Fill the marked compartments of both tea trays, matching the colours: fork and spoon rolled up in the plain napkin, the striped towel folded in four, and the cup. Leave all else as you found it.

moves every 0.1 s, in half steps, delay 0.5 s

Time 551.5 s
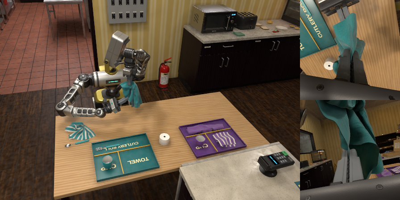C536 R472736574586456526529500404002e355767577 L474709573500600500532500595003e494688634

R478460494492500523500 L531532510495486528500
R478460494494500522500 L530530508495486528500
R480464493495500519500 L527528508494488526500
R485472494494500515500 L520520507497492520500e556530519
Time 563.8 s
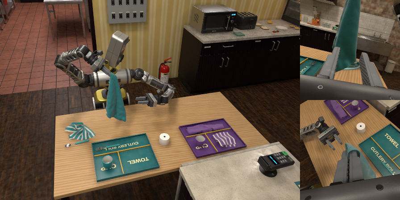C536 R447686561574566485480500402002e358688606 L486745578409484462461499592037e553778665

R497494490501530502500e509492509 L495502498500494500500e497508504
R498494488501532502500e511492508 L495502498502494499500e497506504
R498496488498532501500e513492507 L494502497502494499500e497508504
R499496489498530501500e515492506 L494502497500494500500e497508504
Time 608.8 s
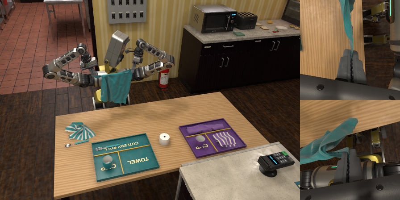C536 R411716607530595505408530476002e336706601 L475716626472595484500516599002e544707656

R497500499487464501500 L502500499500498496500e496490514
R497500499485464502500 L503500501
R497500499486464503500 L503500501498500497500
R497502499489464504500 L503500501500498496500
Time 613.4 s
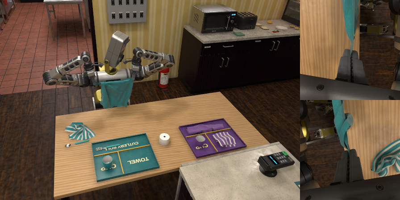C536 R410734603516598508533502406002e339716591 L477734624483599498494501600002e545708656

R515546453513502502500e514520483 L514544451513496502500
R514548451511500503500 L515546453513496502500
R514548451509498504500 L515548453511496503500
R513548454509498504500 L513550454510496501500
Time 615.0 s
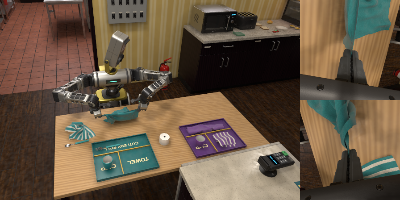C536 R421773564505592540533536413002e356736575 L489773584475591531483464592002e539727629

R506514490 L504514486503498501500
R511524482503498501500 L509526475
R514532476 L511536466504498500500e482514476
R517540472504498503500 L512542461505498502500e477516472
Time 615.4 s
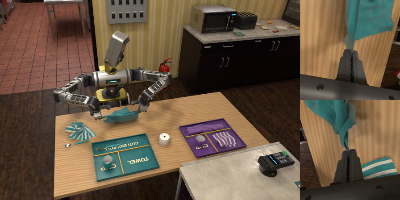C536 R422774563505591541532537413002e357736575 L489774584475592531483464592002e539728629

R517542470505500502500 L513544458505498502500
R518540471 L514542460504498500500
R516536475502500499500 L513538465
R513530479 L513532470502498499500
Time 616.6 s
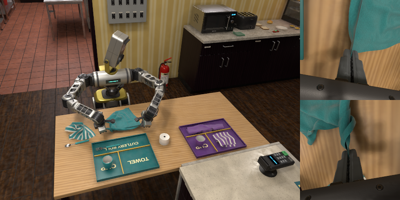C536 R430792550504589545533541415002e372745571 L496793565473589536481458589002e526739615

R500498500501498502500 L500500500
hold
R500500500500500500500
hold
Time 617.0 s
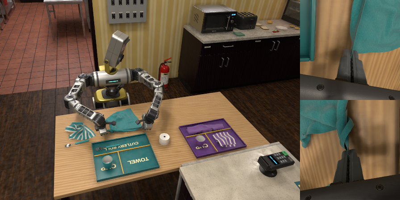C536 R431793548504590544533541415002e374745571 L497795563473589536481458589002e525740614

hold
hold
R500500500500500500520 L500500500500500500520
hold
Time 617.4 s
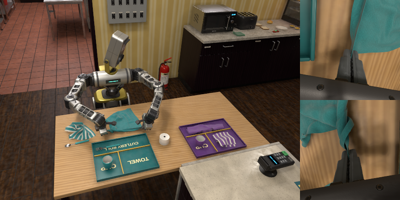C536 R431793548503589545534541415002e374745571 L497795563473589536481458589002e525740614

hold
hold
hold
hold
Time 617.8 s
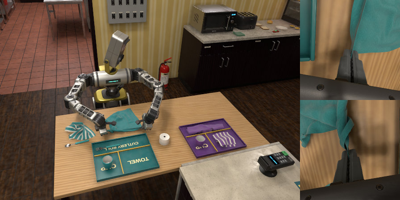C536 R431793548503589545533541415014e374745571 L497795563473589536481458589011e525740614

hold
hold
hold
R500492500498502501500 L501494497498502501500
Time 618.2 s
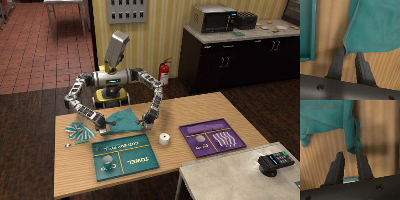C536 R431793548503589545533541415022e374745571 L497795563473589536481458589022e525740614

R501482497497504502500 L503486496496506500500
R502470495493508504500 L505474493490510499500
R504460495491512505500 L508464489486514499500
R509454504490514506500e494462506 L507462492486518499500
R513454515490518506500e490464506 L504464495486522499500e505472509
R521460534491522505500 L503468501486526499500
R531464547493524504500 L498472505486530499500
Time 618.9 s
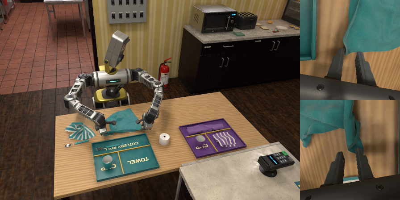C536 R431791548503590543531540414022e374743571 L498793563474590535483460590022e525739615

R535468554493524504500 L496478509485532502500
R534466557493524504500 L496476509485532502500
R534466557493524504500 L496476509486532499500
R534468557493526504500 L494476510486532499500
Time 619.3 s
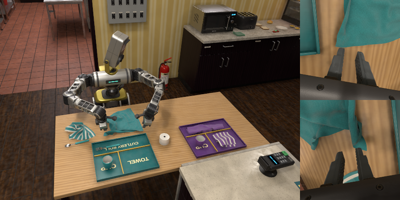C536 R433781550504593535518534408022e371736572 L499785561479594528497471596022e527733617

R534468557493526504500 L496476509487532501500
R534468557493524504500 L496478509487532501500
R533468555493524504500 L496478509486530499500e512482516
R530472550495522503506 L496480509487528501506e512484516
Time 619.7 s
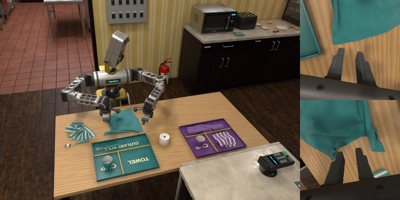C536 R441773563507596528498528404022e370731573 L498779563486597520523483596022e530730620

R522478536497516502500 L497484506491522500500e507488512
R513486523497510502500 L498490501496514500500e503494505
R506494510 L498496501497506499500
hold
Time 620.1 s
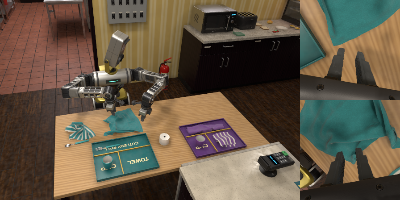C536 R448767574508597522481523404022e373724575 L497774565490599514543492590022e533727623

hold
R500500500
hold
hold
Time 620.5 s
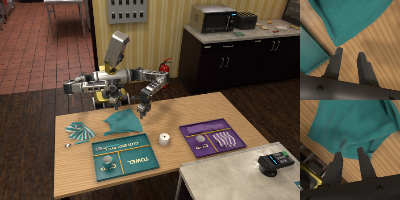C536 R452763581509598517471519406028e376720576 L497771566492599509556497583028e534725625

R505506509500506500500 L499504498500504500500
R511514519498512501500 L497510499500508500500
R516526532496520505500e515486506 L496518497497516499500
R521534546495528507500 L495524496496522497500
R526538554495532507500 L495528496495526496500
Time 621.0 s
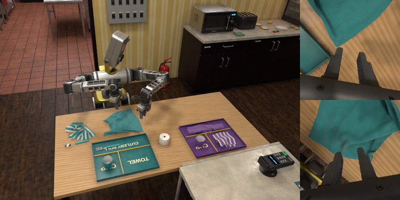C536 R452763582509598517471519406028e376720576 L497771566492599508555497583028e534725625

R528542558492534507500 L493530495494526497500
R526542559492534507500 L493530495495526498500
R526542559494534506500 L494530497495528498500
R526542559495536507500 L493530495495528498500
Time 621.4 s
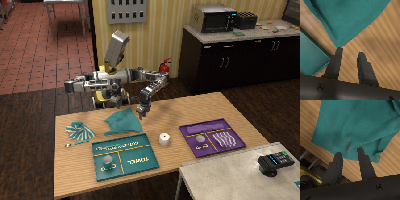C536 R455768588508599514457516411028e379718577 L496775566494599508564498577028e534727624

R526542559495536507500 L494530494496526497500
R526542554494534506500 L494528494496526497500
R523540549494530506500 L494528497495524498500
R516538537496524505500 L494530497495520498500
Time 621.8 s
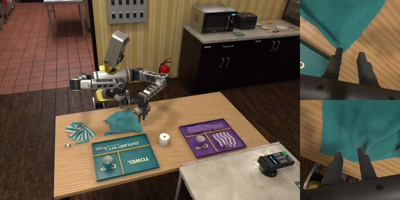C536 R462778603505600506432508427028e388714579 L494782565497600504580500560028e534730623

R511534524497518502500 L498528497497518499500
R507532512500514500500 L496528497500514500500e498508497
R503530505500510500500 L497528499500512500500e498506497
R502530503500508500500 L497524499500512500500
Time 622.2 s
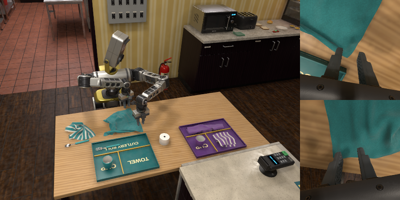C536 R466786613501600501418502443028e402712584 L493788564499600502589500545028e534733622

R501528502500508500503 L497524499500510500503
R501520502 L499518498500506500500
R501512502500504500500 L499512498500504500500
R501506502
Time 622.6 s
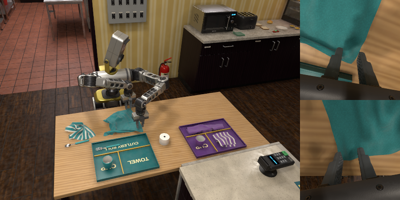C536 R468794617500600499412500453028e408713586 L492795563500600501594500534028e534735622

L500502500
hold
hold
hold
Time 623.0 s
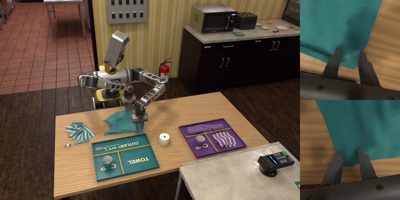C536 R468798617500600500410500457031e410715586 L492798563500600501596500530031e534737621

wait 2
R500502500 L500502500
R500504500 L500504500
R500506500 L500504500
L500504500
R500506500
R499506498500500500495 L500506500500502500495
R496506497 L497506499
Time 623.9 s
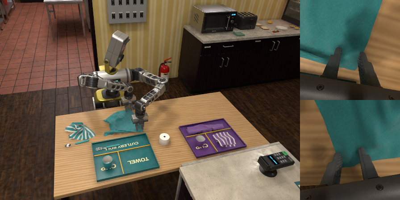C536 R468799617500600500410500457031e410715586 L492799563500600501596500529031e534737621

R494506497500500500495 L495506498500500500495
R494506497 L492506498
R494506497501500502495 L492506498500500500495
R493506495 L493506499
R493506495500500500495 L493506499503500501495
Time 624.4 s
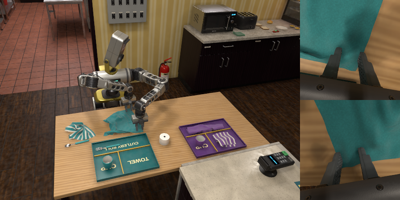C536 R468799617500600500410500457026e410715586 L492799563500600500596500529026e533737621

R491506496 L492506498
R491506496500500500497 L492508498500500500497
R491506496 L493508499
R494506497499500503497 L496508500501500502497
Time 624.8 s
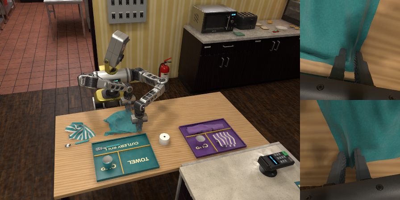C536 R467799617500600500410500457017e409715585 L491799562500600500596500529016e533737620

hold
hold
R499506498500500500500
R499506498500500500497
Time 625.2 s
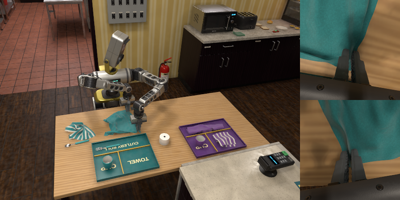C536 R466799616501600500410501457007e407715585 L489799562501600500596500529006e532737619

hold
hold
R496500497500500500504 L498502501
R496492497 L498492501500498500500
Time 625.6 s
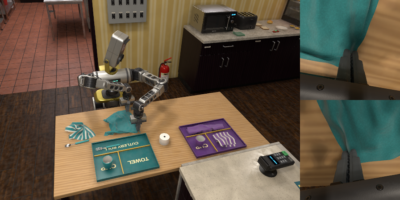C536 R466799616500600500410500457002e407714585 L489799562500600500596500529002e532737619

R496476497501498502500 L497476502500496500500
R496462497 L498462501500496500500
R495454496500496500500 L498454501500494500500
R492450493498494501500 L498450501500492500500
R482444489498492501500 L498444501500488500500
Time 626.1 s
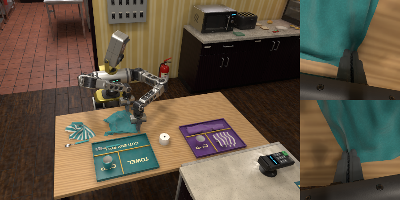C536 R465798615501600500410501457002e406714585 L489798562500600500596500529002e532737619

R478438485498488501500 L497438499497484499500
R473436481498486501500 L496434497497482499500
R469434478497484499500 L499434498497482499500e490462506
R468432476497484499500 L499432498497480499500
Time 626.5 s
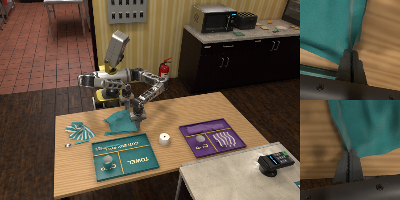C536 R464790615500600500411500455002e402710585 L488790562500600500594500533002e531733620

R467432477496482500500 L498432497497480499500
R468432476496482500500 L498432497497480499500
R470434475497482502500 L501434497497478499500
R471438468497480502500 L500438496496476500500
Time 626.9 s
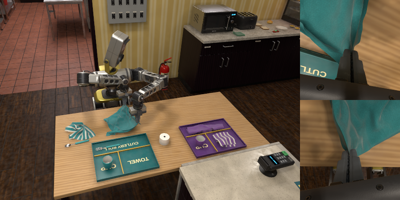C536 R459776611500600498415499447002e392706585 L488776562500600498590500544002e530726621

R473442460494478501500 L503442494494474501500
R473446451491474500500 L505446493491470500500e491470512
R473450444489472501500 L505450493489468501500e493472513
R476452440488472502500 L507452492488468502500e493474513
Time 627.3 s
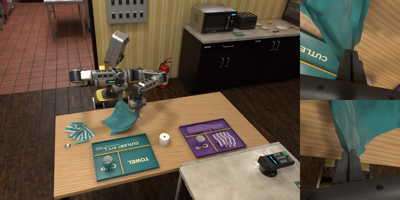C536 R452761606501600496423498436002e382703586 L488761561501600496582501557002e527719622

R477452439488472502500 L509452491488468502500
R476452440489470501500 L509452491489466501500
R476452440489470501500e475496505 L507452492489466501500
R476454440488470502500e474484515 L507454492489468501500
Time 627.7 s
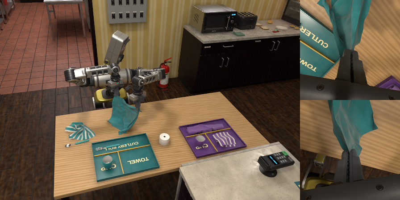C536 R446749597502600491436494423002e374703586 L488749560502600491568505573002e524713624

R478454441488470502500e478484517 L509454492488468502500
R484460438488472502500e485484518 L508460489489470504500
R491468434489474504500e495488512 L506468485489472504500
R498476430487474505500e505496502 L504476482489474504500
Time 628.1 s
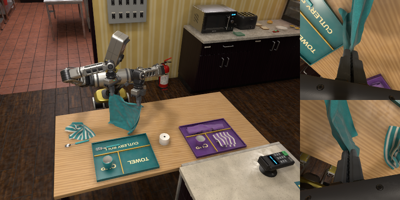C536 R441738583504599483454487412002e369703586 L490738558504599483548513587002e522708626

R502482430487476505500 L504480479487476505500
R504484429487476505500 L503484477487476505500
R504484429485476506500 L503484477487476505500
R504484429485476506500 L503484477487476505500
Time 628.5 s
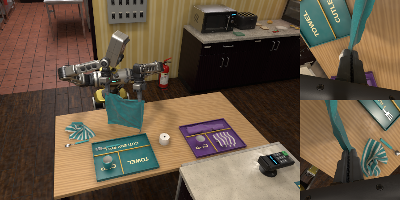C536 R437729570506597476474478406002e366700590 L492729556506597476526522594002e520704627

R504482429487476505500 L504484479487478505500
R505484431487476505500 L503482480487478505500
R505484431485476506500 L503482480485476506500
R504484434485478506500 L503484480487478505500
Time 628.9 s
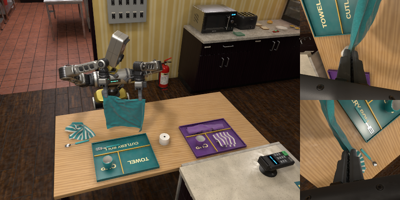C536 R437725555508595468493469405002e369701588 L492725552508595469507531595002e518703627

R504484438489480504500 L504486482489480504500
R501488453490484503500 L504488486491484505500
R502492471492490502500 L502492492495490503500
R501496486 L500496496
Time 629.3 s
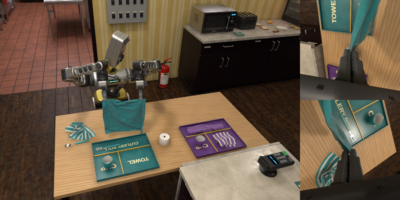C536 R438721539510591461511460409002e374703586 L493721547510591461489540591002e516702627

hold
hold
hold
hold
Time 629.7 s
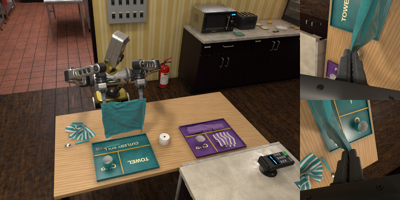C536 R439718527513588455525453415002e378704585 L494718544513589455475546585002e514701627

hold
hold
hold
hold
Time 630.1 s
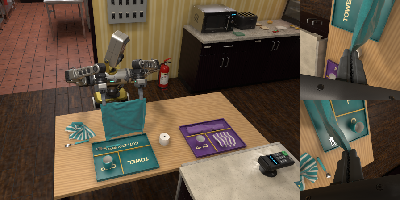C536 R439718526513588454525453416002e378704585 L494718543513588455475547585002e514701626

hold
hold
hold
hold
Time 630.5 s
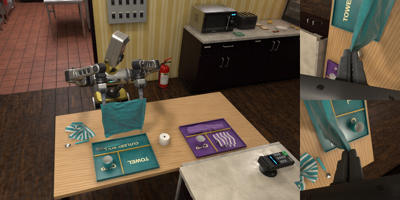C536 R439718526513588454525453416002e378704585 L494718543513588455475547585002e514701626

hold
hold
hold
hold
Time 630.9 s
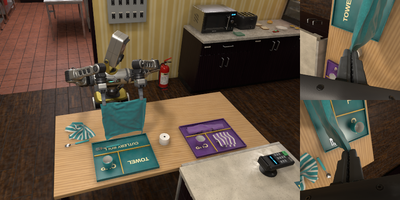C536 R439718526513588454525453416002e378704585 L494718543513588455475547585002e514701626

hold
hold
hold
hold
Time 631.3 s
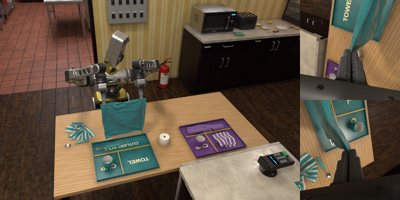C536 R439718526513588454525453416002e378704585 L494718543513588455475547585002e514701626

hold
hold
hold
hold
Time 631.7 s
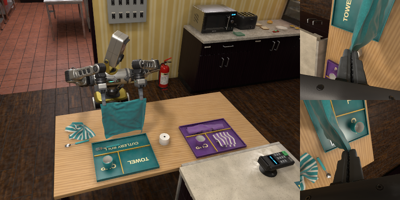C536 R439718526513588454525453416002e378704585 L494718543513588455475547585002e514701626

hold
hold
hold
hold
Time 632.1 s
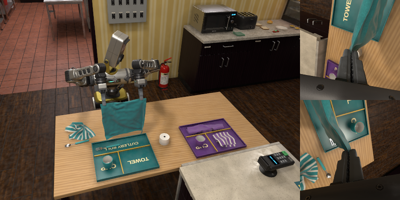C536 R439718526513588454525453416002e378704585 L494718543513588455475547585002e514701626

hold
hold
hold
hold
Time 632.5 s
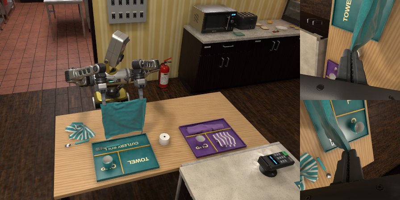C536 R439718526513588454525453416002e378704585 L494718543513588455475547585002e514701626

hold
hold
hold
hold
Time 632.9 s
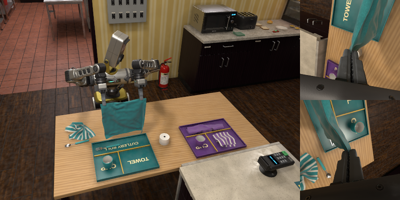C536 R439718526513588454525453416002e378704585 L494718543513588455475547585002e514701626

hold
hold
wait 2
R498506505500498500500 L498506505
R496512514 L498512513
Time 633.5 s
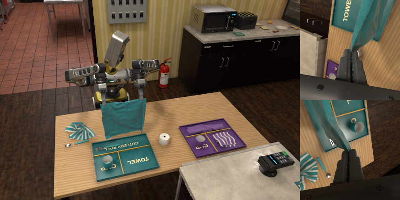C536 R439718526513588454525453416002e378704585 L494718543513588455475547585002e514701626

R493522525503498501500 L495522524502502499500e523498517
R492530534505496502500 L494530533504502500500
R490536540506496503500 L490536540504502500500
R487540542506498503500 L489538543504504500500
R487542546506498503500e464506502 L489540545507504501500
R486542549509498504500 L488542548510504501500
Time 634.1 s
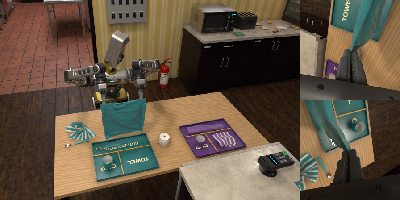C536 R438720529514588455526453416002e374704585 L493721546513589455476546585002e517701628

R484542550511500503500 L484544550513504502500
R484546550513500502500 L485546552513502502500
R485546552513500502500 L485546552513502502500e519506514
R485548552512500505500 L485548552513502502500
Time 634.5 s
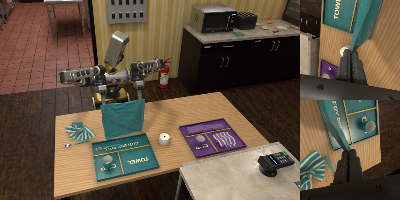C536 R436728537513590459529457415002e366707584 L491728554512590458478544587002e525703633

R485550552512500505500 L485550552514502504500
R484552550514500504500 L485552552514502504500
R484552550514500504500 L484552550514502504500
R485552552514500504500 L484552550514502504500
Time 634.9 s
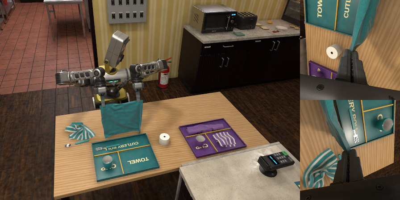C536 R433737548511593466530464412002e360709584 L488737565511593465479537591002e530705636

R485552552514500504500e482512501 L485552552515504503500
R485552552516498505500 L485552552515502503500
R484550550514498504500 L484550550514502504500e512510505
R485550547514500504500 L485550547514502504500
